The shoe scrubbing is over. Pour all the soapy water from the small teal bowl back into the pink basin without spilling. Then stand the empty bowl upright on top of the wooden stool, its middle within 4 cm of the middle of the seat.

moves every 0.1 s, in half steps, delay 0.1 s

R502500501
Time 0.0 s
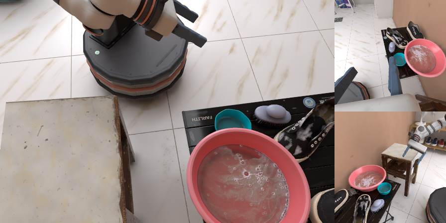C564 R522610347584553492508472404096e420566384

R503498499501502498500
R509490489504508493500
R515478469509520484500
R520468447515532474500
R519464424520546463500
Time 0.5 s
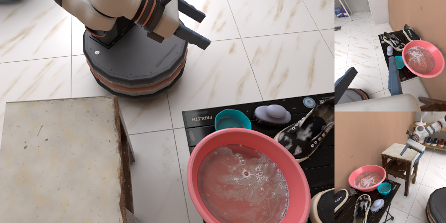C564 R524606340588544483492479403096e422569386

R511466401531562456500
R498476384547578448500
R484498377568594439500
R480530391594604429500
R493562430614604422500
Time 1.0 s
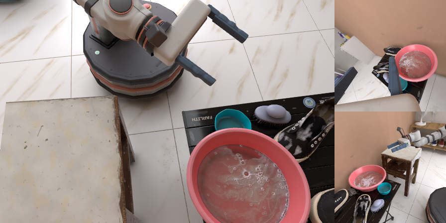C564 R523604310572525435433549444096e439582394

R520586481624598420500
R551592533626588421500
R577582575623578426500
R594556598615568438500
R598528604598556451500
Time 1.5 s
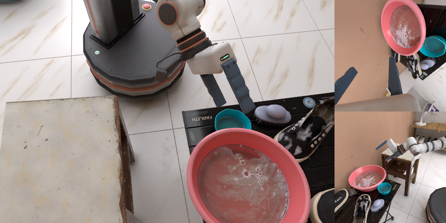C564 R538625319548565441492570571096e468586403

R589508600582544463500
R573496586567534473500
R554490567548522483500
R534490546531512490500
R517494523516506495500
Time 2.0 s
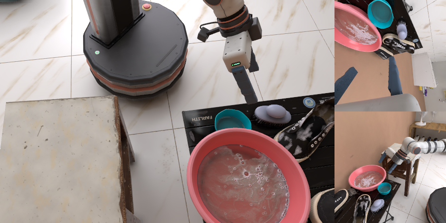C564 R556625340551580468528519594096e482583407

hold
hold
R499500502
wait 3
R499498502
hold
hold
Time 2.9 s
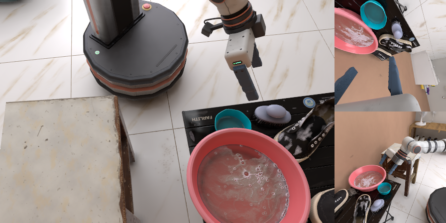C564 R556625341551580470529517594096e482583407

R501498503500500500460
R501498503500500500460
R499498502500500500460
R499498502500500500460
R499500502500500500463
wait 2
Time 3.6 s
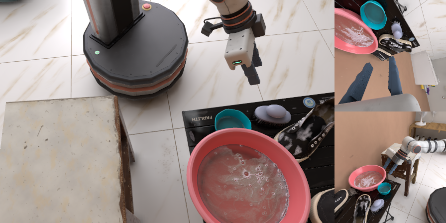C564 R556625341551580470529517594036e482583407

hold
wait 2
R502502501
R502510501e502512501
R499522502e499526502
R499536502e499536502
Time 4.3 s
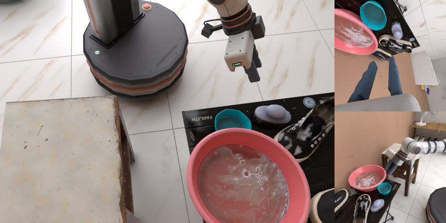C564 R556628341551580470529517594036e482586407

R499546502e500540500
R502548501e500542500
R501546503e500542500
R499540502e499542502
R499538502e499542502
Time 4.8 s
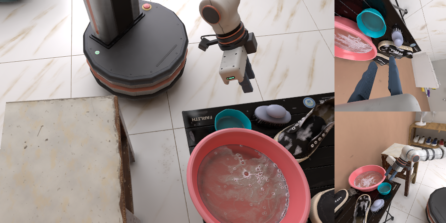C564 R556641341551580470529517594036e482597407

R500538500e502542501
R502540501e502542501
R501542503e502542501
R499540502e499542502
R499540502e499542502
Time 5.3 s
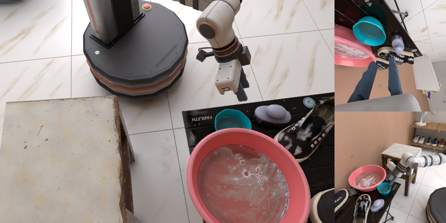C564 R556652341551580470529517594036e482609407

R500538500e500542500
R502540501e502542501
R500538500e502542501
R499532502e501542503
R499522502e501534503
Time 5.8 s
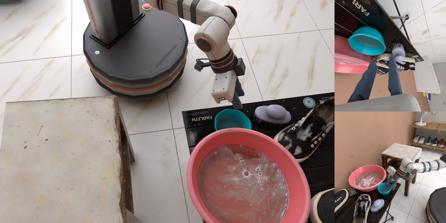C564 R556663341551580470529517594036e482620407

hold
hold
hold
hold
hold
R502520497
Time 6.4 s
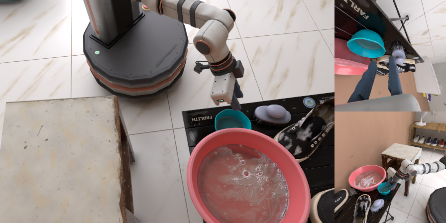C564 R556664341551580470529517594036e482622407

R504542493
R507554488
R507556483
R502540480
R497524480
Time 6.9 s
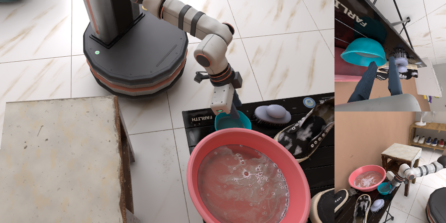C564 R558676338551581470529516594036e484620402

R498510487497500501500
hold
hold
R499498502500500500464
hold
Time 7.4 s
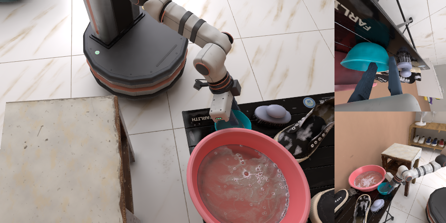C564 R557678335551580470529517594036e485619401

hold
hold
hold
hold
hold
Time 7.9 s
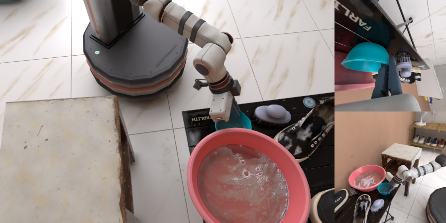C564 R557678335551580470529517594005e485619401

hold
R498494512
R496486528
R495474543498498499500
R492462551500496500500
R494438540500494500500
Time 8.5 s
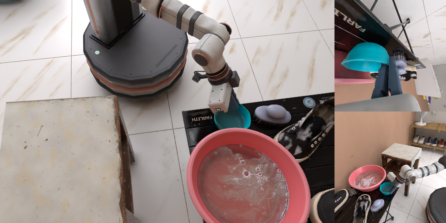C564 R556673343552580470528517595005e481623409

R496418523500492500500
R501412503
R503414481500500500500
R510426453500508500500
R515444431500516500500
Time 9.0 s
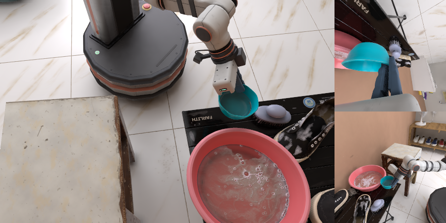C564 R556651341552580471527517595005e484621406

R517468416498522499500
R517488411498526499500
R514500416497528501500
R514504425497526501500
R510504441496520500500
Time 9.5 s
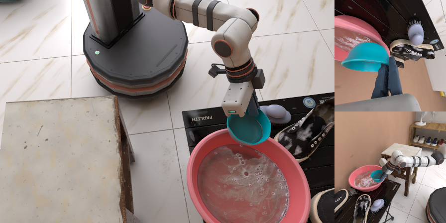C564 R561649318544581460548517586005e493611391

R506504460498516499500
R503502479
hold
hold
hold
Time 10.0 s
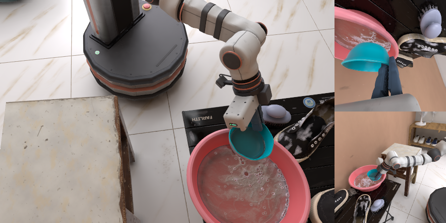C564 R562649312541580457554517583005e495607388

R503494502505504496500
R506490501514508492500
R508486498520510488500
R509482496525512484500
R507482495528514483500
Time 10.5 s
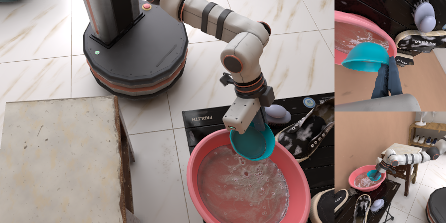C564 R563647312546582466561499579005e496603384

R507482492527516481500
R506482490525516480500
R503482490525514480500
R500482488524514481500
R500484488521514482500
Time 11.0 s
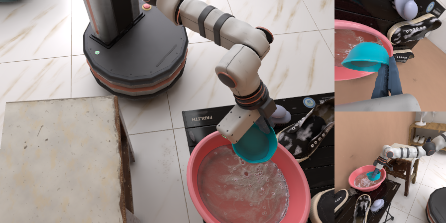C564 R565643309557579479568468566005e495597376

R500484488520512481500
R496482486519512478500
R493484487519512478500
R493486487519512478500
R492484486518512480500
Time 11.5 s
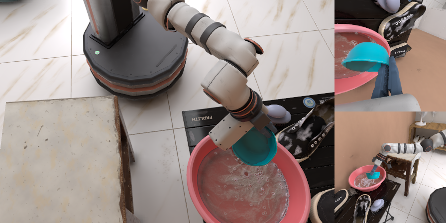C564 R564640305570570486566443549005e491595371

R490484485518514480500
R490484485519514478500
R487482486517512477500
R484482487515512476500
R484482487515512476500
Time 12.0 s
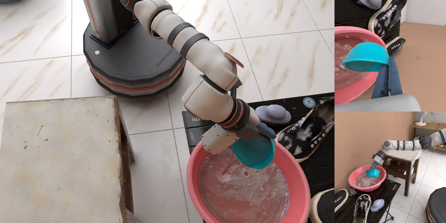C564 R561636300582556488557423530005e484595368

R483482486516512475500
R481484485515514474500
R478486486516514472500
R476486486515514469500
R473486487515516469500
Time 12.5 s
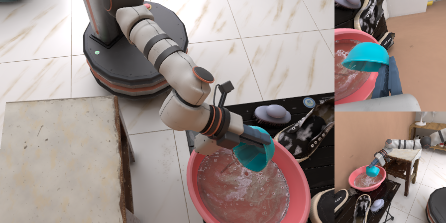C564 R556632296592535483537408511005e475598366

R471486486515516469500
R472486489513514468500
R473488492512514470500
R473490494509512475500
R479492497507510479500
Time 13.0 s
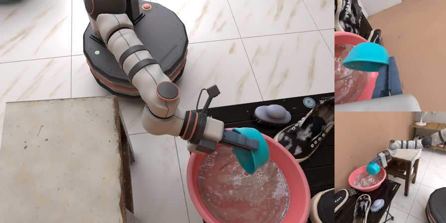C564 R548629292596512473511401495004e466602366

R483492497505508482500
R487494499503506486500
R487496502503504486500
R487496502503506486500
R488496500502506488500
